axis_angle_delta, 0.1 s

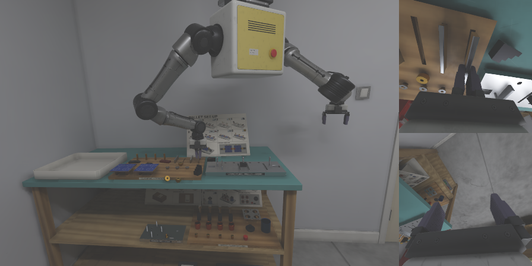R -119 -560 1038, 1 0 -100, -76 -65 -1, 94. L 234 160 876, 0 1 -100, -55 -83 -1, 8. Base. Camera -714 638 1228, 87 -45 -20, -47 -88 -4

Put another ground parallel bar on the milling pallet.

right position: 0.0 0.0 0.0; rotation: 0.62 0.36 -0.70 0.2
left position: -2.2 -1.8 4.1; rotation: -0.70 0.64 -0.33 0.1; gripper: 0.0
base: 0.0 0.0 0.0
